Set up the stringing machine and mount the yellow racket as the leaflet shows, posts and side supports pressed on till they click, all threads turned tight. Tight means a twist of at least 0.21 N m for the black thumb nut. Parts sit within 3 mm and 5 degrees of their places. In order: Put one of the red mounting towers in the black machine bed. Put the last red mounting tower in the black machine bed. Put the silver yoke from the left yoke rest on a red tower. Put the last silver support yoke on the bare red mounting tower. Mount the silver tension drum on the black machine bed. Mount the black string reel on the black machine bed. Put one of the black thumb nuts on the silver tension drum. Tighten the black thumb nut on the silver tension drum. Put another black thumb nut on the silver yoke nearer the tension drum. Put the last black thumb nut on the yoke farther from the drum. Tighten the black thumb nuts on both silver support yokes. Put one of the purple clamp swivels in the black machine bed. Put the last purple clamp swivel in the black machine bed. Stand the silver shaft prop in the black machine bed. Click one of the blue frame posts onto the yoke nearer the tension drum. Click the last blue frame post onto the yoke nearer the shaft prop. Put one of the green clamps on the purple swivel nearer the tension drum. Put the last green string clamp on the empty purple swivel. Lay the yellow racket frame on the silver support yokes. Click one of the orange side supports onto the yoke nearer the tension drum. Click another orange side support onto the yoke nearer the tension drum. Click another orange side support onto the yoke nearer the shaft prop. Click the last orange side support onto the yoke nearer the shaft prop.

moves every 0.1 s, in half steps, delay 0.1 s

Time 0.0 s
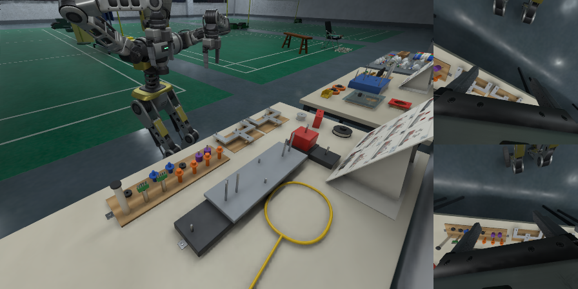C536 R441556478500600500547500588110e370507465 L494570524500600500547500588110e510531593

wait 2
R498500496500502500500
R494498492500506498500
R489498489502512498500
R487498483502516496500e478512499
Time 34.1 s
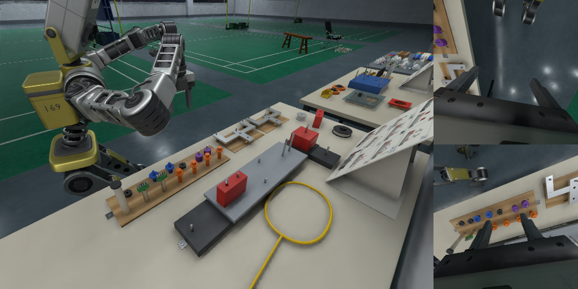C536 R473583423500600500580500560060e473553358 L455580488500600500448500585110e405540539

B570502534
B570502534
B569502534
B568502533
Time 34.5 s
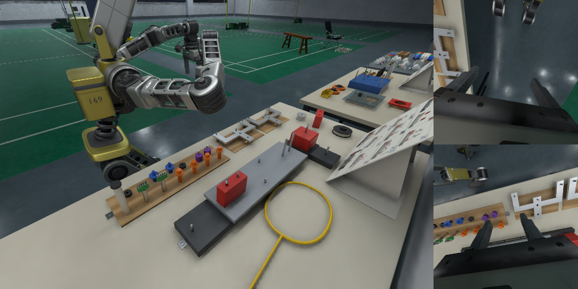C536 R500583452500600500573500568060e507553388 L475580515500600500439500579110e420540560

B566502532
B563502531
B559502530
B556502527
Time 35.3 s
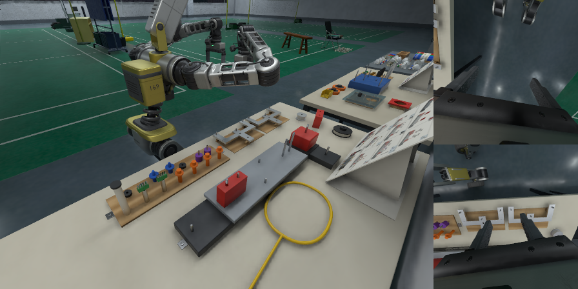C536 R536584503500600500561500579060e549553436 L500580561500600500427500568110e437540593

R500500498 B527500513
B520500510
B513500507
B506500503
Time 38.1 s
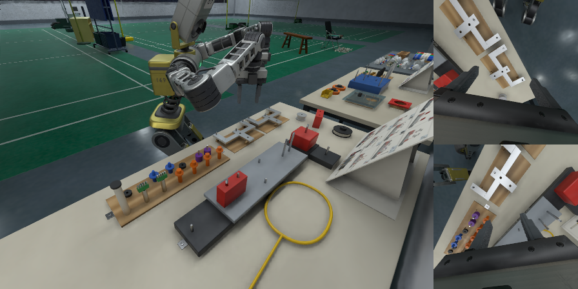C536 R528583429500600500600500499060e480553377 L553580492500600500510500600110e544540559

B509500420
B509500421
B508499424
B508499427
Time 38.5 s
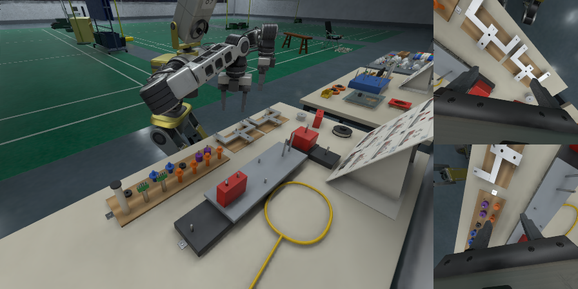C536 R512583412500600500597500474060e452553373 L551580467500600500534500594110e558540534

B508499430
B508500433
B507500437
B506500441
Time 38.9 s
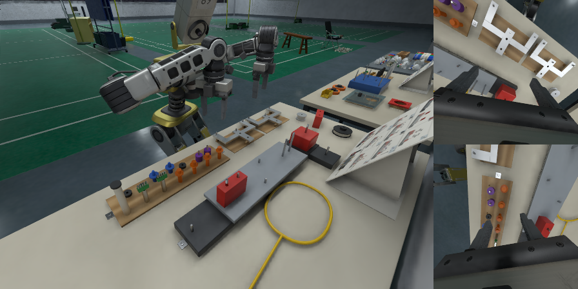C536 R496583402500600500590500456060e433553375 L545580448500600500551500586110e565540516

B506499445
B506500450
R502500500 B505500456
B504500462
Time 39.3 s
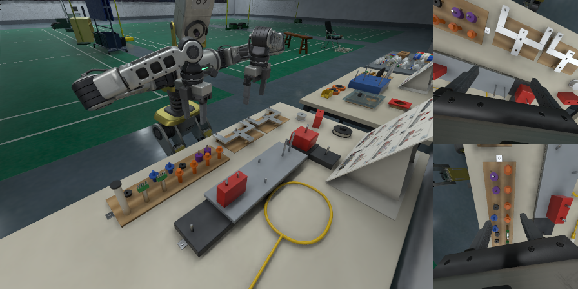C536 R479584395500600500580500440060e411553381 L536580431500600500567500575110e568540493

B504500467
B503500472
L502500502 B503500478
B502500485
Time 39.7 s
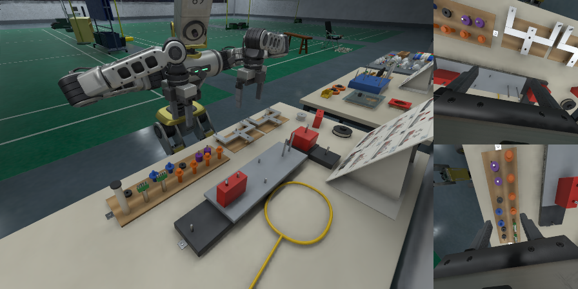C536 R470583393500600500574500432060e401553385 L530580424500600500574500568110e568540483

R502500500 B501500491
hold
hold
hold
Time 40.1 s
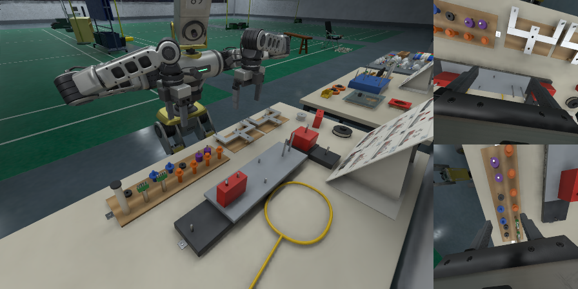C536 R468583392500600500572500431060e400553386 L529580422500600500575500566110e568540481

hold
L504502502500498500460
L525508515500488500460
L548514530500478500460
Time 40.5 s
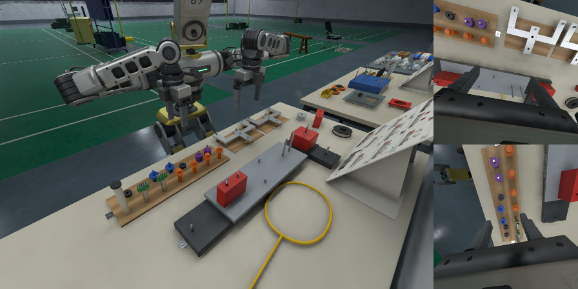C536 R468583392500600500572500431060e400553386 L530580423500600500574500567090e568541481

L566520543500470500486
L577522548500464500500
L579522548500462500500
L577524548502462500500
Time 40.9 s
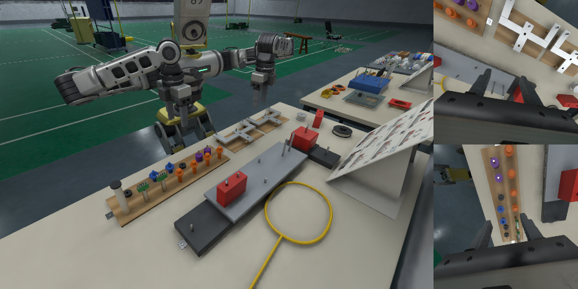C536 R468583392500600500572500431060e400553386 L545585432500600499555501583061e577544493

L579524548502464500500
L579522548500464500500
L579524550500462500500e520512571
L579524548500462500500
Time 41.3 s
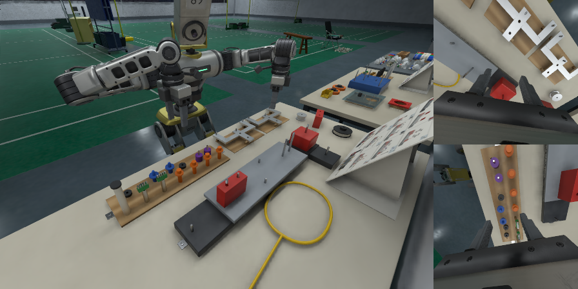C536 R468583393500600500572500431060e400553386 L565591444499600500525500597061e585549512

L579522548500464500500
L579524548502464500500
L579524548502462498500
L577522548500462498500
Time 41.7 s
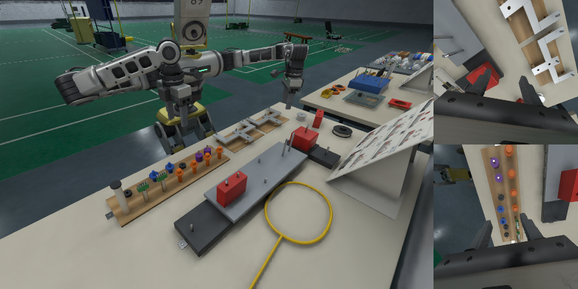C536 R468583393500600500572500431060e400553386 L581595453499600500500500600061e587552523

L577522550500464500500
L579524550500464500500
L579524548500462500500e498508536
L579524548500462500500e496504534
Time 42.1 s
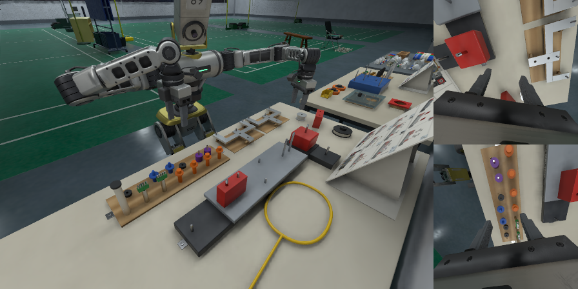C536 R468583392500600500572500431060e400553386 L598601464499600500472500596061e588556534

L579524548502464498500
L579522548502464498500
L579522548500462500500
L579524550500462500500
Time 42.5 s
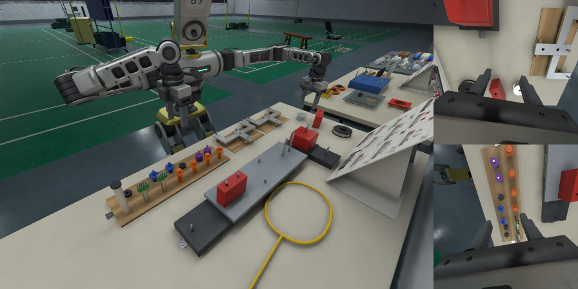C536 R468583392500600500572500431060e400553386 L618607476499600500442500582061e587558541

L577524548500464498500
L579524548500464498500
L579524548500464498500
L572528544500464500500
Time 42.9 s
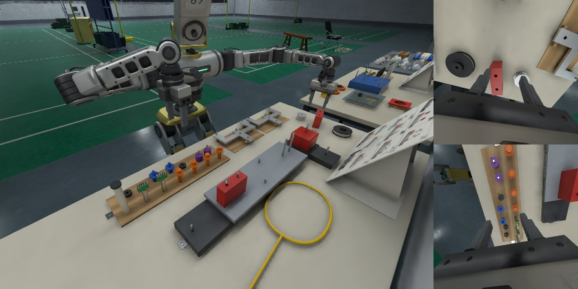C536 R468583392500600500572500431060e400553386 L636612487500600500421500562061e587560540

L556534533500472500500
L535538520500482498500
L516524507500490498500
hold
